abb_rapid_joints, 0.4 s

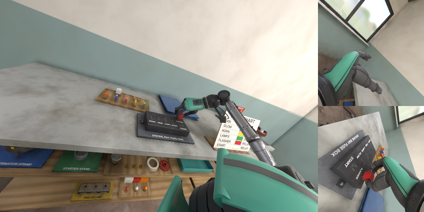R joints 128 132 -79 101 117 -79 -86, 324 -628 847, 35 -32 -88, 69 72 1, 23, tips 15 29 124, 23 66 125, 6 66 125, -10 43 55, -22 42 51. L joints 51 19 -28 145 -17 -75 112, 567 79 1001, 77 -64 -2, -63 -75 -20, 96, tips 15 12 123, 24 -105 124, 6 -106 125, -10 -40 66, -21 -39 60. Torso joints 58. Base. Head -59 14. Camera 236 -80 1094, 35 -84 -42, -78 -51 35
T_ROB_R: MoveAbsJ [127.7,132.3,-79.4,100.7,117.4,-78.9,-85.9], vmax, fine, tool0;
T_ROB_R: g_MoveTo 22.6;
T_ROB_R: Set_thumb [15.3,28.5,124.0];
T_ROB_R: Set_index [23.3,66.5,125.1];
T_ROB_R: Set_middle [6.3,65.8,125.1];
T_ROB_R: Set_ring [-10.5,43.2,55.5];
T_ROB_R: Set_little [-22.1,41.9,50.9];
T_ROB_L: MoveAbsJ [51.1,19.0,-27.7,144.5,-17.0,-74.5,112.2], vmax, fine, tool0;
T_ROB_L: g_MoveTo 96.0;
T_ROB_L: Set_thumb [15.1,12.3,123.0];
T_ROB_L: Set_index [23.9,-105.4,124.4];
T_ROB_L: Set_middle [5.9,-106.2,125.3];
T_ROB_L: Set_ring [-10.1,-40.3,66.2];
T_ROB_L: Set_little [-21.3,-39.5,59.7];
Set_torso [57.5];
Set_base [0.0,0.0,0.0];
Set_head [-59.4,13.8];

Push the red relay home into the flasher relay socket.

T_ROB_R: MoveAbsJ [128.6,133.4,-81.5,100.9,117.6,-77.3,-86.7], vmax, fine, tool0;
T_ROB_R: g_MoveTo 7.8;
T_ROB_R: Set_thumb [16.9,49.1,117.5];
T_ROB_R: Set_index [22.7,56.6,122.2];
T_ROB_R: Set_middle [5.8,54.8,121.1];
T_ROB_R: Set_ring [-10.2,42.9,55.6];
T_ROB_R: Set_little [-21.6,41.6,51.3];
T_ROB_L: MoveAbsJ [51.4,18.8,-28.1,144.3,-17.2,-74.6,112.1], vmax, fine, tool0;
T_ROB_L: Set_thumb [15.0,12.0,123.1];
T_ROB_L: Set_index [23.1,-105.7,124.2];
T_ROB_L: Set_ring [-10.5,-40.8,66.3];
T_ROB_L: Set_little [-21.5,-38.8,60.3];
Set_base [0.1,0.0,0.0];
